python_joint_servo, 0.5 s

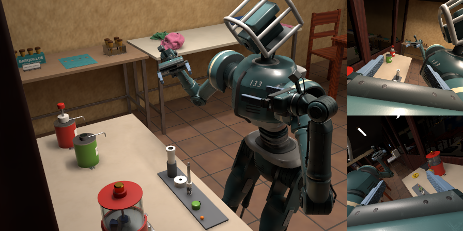R joints -6 45 50 134 -47 80 -15, 283 -253 1224, 33 94 -11, 90 -34 -26, 110. L joints 31 39 42 137 -50 88 -3, 243 216 1301, 24 -97 -7, -97 -23 -8, 110. Torso joints 433. Base. Camera 935 1022 1751, -40 -80 -44, -88 47 -5
right.servo_j([-0.099, 0.789, 0.878, 2.332, -0.812, 1.390, -0.253])
right.gripper.move(0.110)
left.servo_j([0.538, 0.674, 0.728, 2.395, -0.866, 1.539, -0.051])
left.gripper.move(0.110)
torso.move(0.433)
base.move(0.000, 0.000, 0.000)

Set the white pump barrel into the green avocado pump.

right.servo_j([0.067, 0.795, 0.606, 2.346, -0.961, 1.437, -0.003])
left.servo_j([0.540, 0.677, 0.726, 2.393, -0.865, 1.538, -0.050])
torso.move(0.432)
